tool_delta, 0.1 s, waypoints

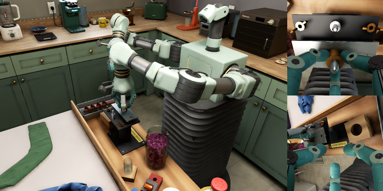R -134 445 935, -8 76 -64, 27 64 72, 32, tips 0 -24 146, 21 12 146, -21 12 146. L -78 532 745, 1 100 -2, -90 2 44, 20, tips 0 18 145, 16 -9 146, -16 -9 146. Base. Camera 725, 1 54 84, 100 -1 0

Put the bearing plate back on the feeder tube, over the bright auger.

R500500500499500500501t500500500i501500500m500500500 L499500511498499501486t500482489i473514482m526514483 B501500500
